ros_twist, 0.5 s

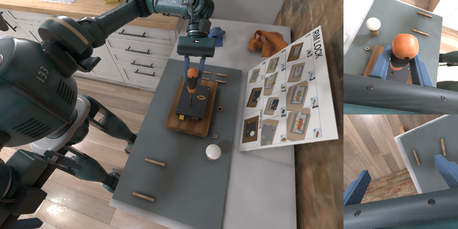R 329 -145 296, 0 1 -100, 0 100 1, 110. L 455 282 241, 22 -76 -61, -96 -28 0, 33. Base. Camera 577 -42 656, -27 39 -88, 89 44 -7

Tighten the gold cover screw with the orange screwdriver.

right_twist: {linear: {x: 0.000, y: 0.000, z: 0.000}, angular: {x: 0.00, y: 0.00, z: 0.00}}
right_gripper: {position: 0.110}
left_twist: {linear: {x: 0.004, y: -0.001, z: 0.000}, angular: {x: -0.01, y: 0.02, z: -0.44}}
left_gripper: {position: 0.000}
cmd_vel: {linear: {x: 0.000, y: 0.000}, angular: {z: 0.000}}
